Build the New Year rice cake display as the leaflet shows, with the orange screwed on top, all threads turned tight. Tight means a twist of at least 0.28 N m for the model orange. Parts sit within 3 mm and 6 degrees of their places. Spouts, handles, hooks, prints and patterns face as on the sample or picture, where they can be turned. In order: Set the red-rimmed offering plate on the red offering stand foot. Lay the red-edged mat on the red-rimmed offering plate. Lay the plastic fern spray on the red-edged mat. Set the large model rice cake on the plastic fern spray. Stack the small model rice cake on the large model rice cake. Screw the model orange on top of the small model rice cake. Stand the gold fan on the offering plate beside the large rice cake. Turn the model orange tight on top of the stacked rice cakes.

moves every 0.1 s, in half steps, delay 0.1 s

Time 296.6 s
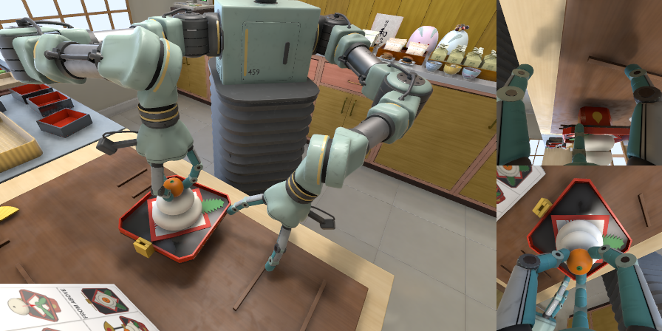C539 R466589337500600500516501599033t500476645i523510646m481515645e404537369 L513615333465593512515519403142t500582647i571459647m430460647e584552375

R503502501500514500500
R503502501500514500500
R501502502500512500500t501532481i456485468m532469469
R501502502500512500500
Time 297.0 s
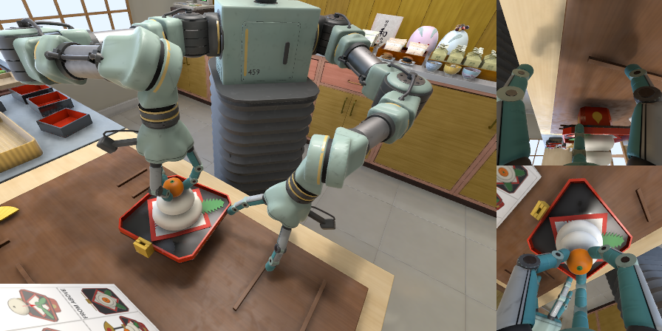C539 R466589337499600500523500597033t500476645i523510646m481514645e404538369 L513615333465593512515519403142t500582647i571459647m430460647e584552375

R503502501499512498500 Lm494495496
R503502501499512498500 Lm494494496
hold
R503502501500506500500
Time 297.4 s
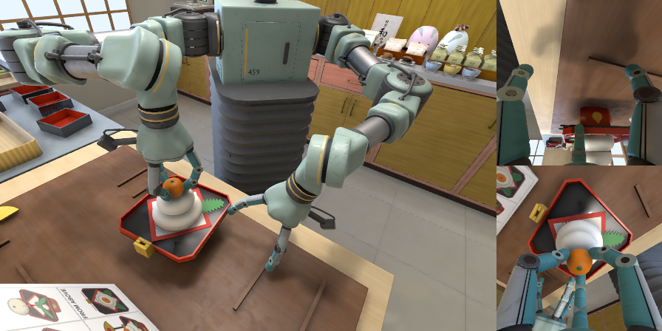C539 R466589337500600500528500596033t500476645i522511646m480514645e404538369 L513615333465593512515518403142t500582647i571459647m430460647e584552375

hold
Lm493494497
hold
hold
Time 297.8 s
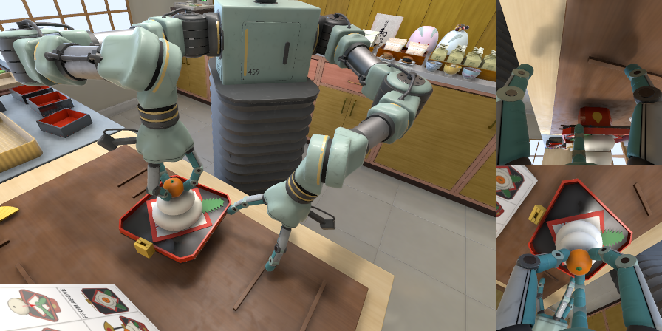C539 R466589337500600500529500596033t500476645i521511645m479513645e404538369 L513615333465593512515518403142t500582647i571459647m430459647e584552375

Lm493495496
hold
R503502503500506500500t501532481i457485469m534469469 Lm493496495
R503502503500518500500
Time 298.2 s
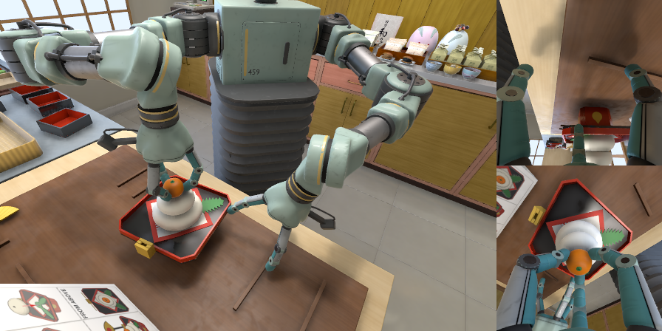C539 R466589337500600500529500596033t500476645i521511645m479513645e404538369 L513615333465593512515518403142t500582647i571459647m430458647e584552375

R503502501500532500500 Lm492496496
R503502501500546500500 Lm492495496
R503502501500548500500
R501498502500490500500 L500498504
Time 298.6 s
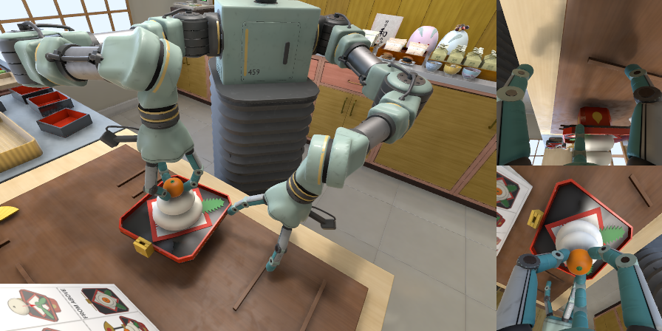C539 R466589337500600500543500590033t500476645i523510645m481515645e404539369 L514615333465593512515518403142t500582647i571459647m429461647e584552375

R501498502500474500500t501532481i454488468m530466469 L500498504m493492496
hold
Lm494491496
hold
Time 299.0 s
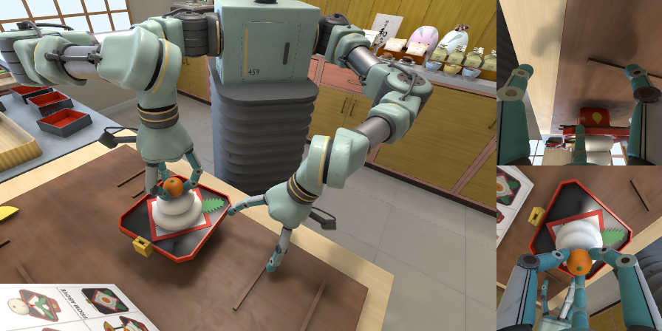C539 R466589337500600500535500594033t500476645i521512645m479513645e404538369 L514615332465593512515519403142t500582647i571459647m428460647e584552375

R503498501500506500500
R503500501499514498500 Lm494492496
R502502499499522498500
R502506499497526499500
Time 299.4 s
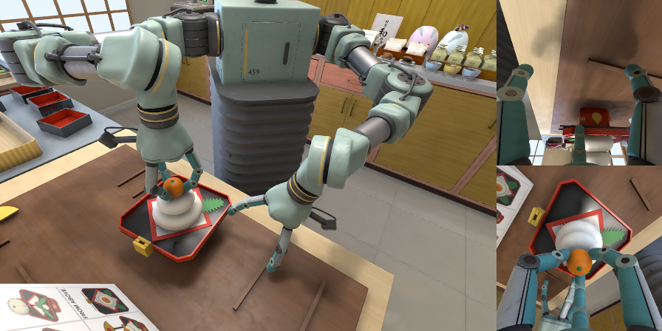C539 R466589337500600500538500593033t500476645i522512645m480514645e404538369 L514615332465593512515518403142t500582647i571459647m428460647e584552375

R502506499498524501500 Lm495492496
R502506499498518501500t501532481i455487468m532465468
R502506499500512500500
Lm494491496
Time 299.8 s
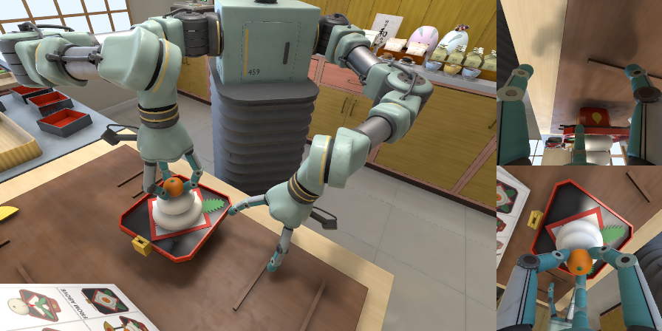C539 R466590337500600500546500589033t500476645i523510645m481515645e404539369 L514615332465593512516518403142t500582647i571459647m429460647e584552375

R502506499
Lm494490495
hold
Rt501532481i454489468m530464468
R502506499500510500500t501532482
R502506499500514500500t501532482
